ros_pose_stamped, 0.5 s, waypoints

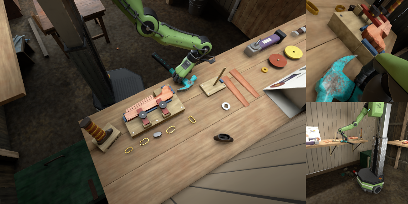R 409 -381 837, 0 13 -99, -90 -43 -6, 24, tips 14 27 124, 22 66 125, 4 66 125, -14 65 122. Base. Camera 125 -843 1623, 11 42 -90, 97 -26 -1
pose: {position: {x: 0.4088, y: -0.3807, z: 0.8365}, orientation: {x: -0.846, y: 0.530, z: 0.034, w: 0.056}}
gripper: {position: 0.0238}
thumb: {thumb_x: 0.0137, thumb_y: 0.0272, thumb_z: 0.1243}
index: {index_x: 0.0221, index_y: 0.0658, index_z: 0.1250}
middle: {middle_x: 0.0039, middle_y: 0.0662, middle_z: 0.1246}
ring: {ring_x: -0.0138, ring_y: 0.0648, ring_z: 0.1221}
base: {forward: 0.0000, left: 0.0000, turn_left: 0.000}

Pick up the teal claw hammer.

pose: {position: {x: 0.4089, y: -0.3810, z: 0.8354}, orientation: {x: -0.846, y: 0.529, z: 0.034, w: 0.058}}
gripper: {position: 0.0322}
thumb: {thumb_x: 0.0137, thumb_y: 0.0225, thumb_z: 0.1238}
index: {index_x: 0.0214, index_y: 0.0710, index_z: 0.1249}
middle: {middle_x: 0.0039, middle_y: 0.0710, middle_z: 0.1249}
ring: {ring_x: -0.0137, ring_y: 0.0696, ring_z: 0.1220}
